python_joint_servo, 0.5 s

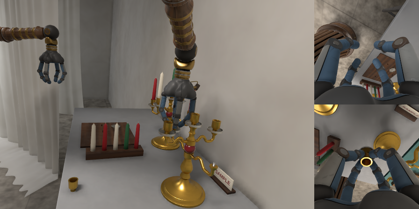R joints 61 93 -117 91 94 -63 163, 676 -478 222, -1 1 -100, -72 -69 0, 24, tips 0 -21 179, 21 1 179, -1 22 179, -23 0 179. L joints 84 66 -100 132 66 -98 -83, 471 359 259, 0 0 -100, 66 75 0, 59, tips 0 40 179, 39 0 179, 0 -39 179, -39 0 179. Torso joints 466. Camera 93 -936 468, 69 68 -24, 71 -69 11
right.servo_j([1.072, 1.629, -2.038, 1.583, 1.644, -1.100, 2.852])
right.gripper.move(0.024)
right.move_thumb(0.000, -0.021, 0.179)
right.move_index(0.021, 0.001, 0.179)
right.move_middle(-0.001, 0.022, 0.179)
right.move_ring(-0.023, 0.000, 0.179)
left.servo_j([1.464, 1.161, -1.744, 2.301, 1.149, -1.713, -1.450])
left.gripper.move(0.059)
left.move_thumb(0.000, 0.040, 0.179)
left.move_index(0.039, 0.000, 0.179)
left.move_middle(0.000, -0.039, 0.179)
left.move_ring(-0.039, 0.000, 0.179)
torso.move(0.466)

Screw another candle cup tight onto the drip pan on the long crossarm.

right.servo_j([1.077, 1.626, -2.030, 1.585, 1.634, -1.102, 2.612])
right.gripper.move(0.028)
right.move_thumb(0.000, -0.023, 0.179)
right.move_index(0.022, 0.001, 0.179)
right.move_middle(-0.001, 0.025, 0.179)
right.move_ring(-0.024, 0.000, 0.179)
left.servo_j([1.464, 1.161, -1.743, 2.302, 1.150, -1.714, -1.449])
left.move_thumb(0.000, 0.041, 0.179)
